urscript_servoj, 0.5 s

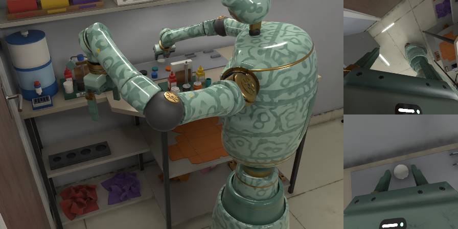R joints 85 46 -94 58 69 -70 -86, 664 -509 49, 42 -47 -77, -72 -69 3, 56. L joints 144 70 -113 101 162 -139 84, 413 410 324, 0 0 -100, 0 -100 0, 110. Torso joints 326. Base. Camera -135 1150 889, 34 -76 -56, -92 -39 -3
servoj([1.4811, 0.7946, -1.6480, 1.0153, 1.1981, -1.2249, -1.4939]) # right
rq_move(126) # right
servoj([2.5133, 1.2203, -1.9650, 1.7603, 2.8300, -2.4178, 1.4634]) # left
rq_move(0) # left
set_torso([0.326])
set_base([0.000, 0.000, 0.0000])

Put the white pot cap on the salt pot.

servoj([1.4739, 0.7935, -1.6482, 1.0114, 1.1866, -1.2055, -1.4970]) # right
set_base([0.000, 0.000, 0.0001])
